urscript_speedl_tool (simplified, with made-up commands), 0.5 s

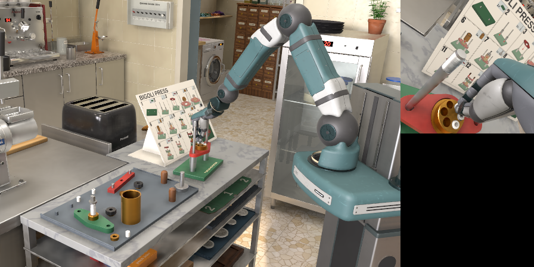R 25 547 1512, -1 100 1, -70 -2 72, 0, tips 15 40 124, 17 50 125, 7 44 69. Base. Camera 670, 2 33 94, 100 -6 0

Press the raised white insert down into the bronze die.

speedl(in_tool([-0.001, -0.002, 0.020, 0.00, 0.00, 0.00]), a=5)
rq_move(255)
set_thumb([0.000, 0.000, 0.000])
set_index([0.000, 0.000, 0.000])
set_middle([0.000, 0.000, -0.010])
set_base([0.000, 0.000, 0.000])
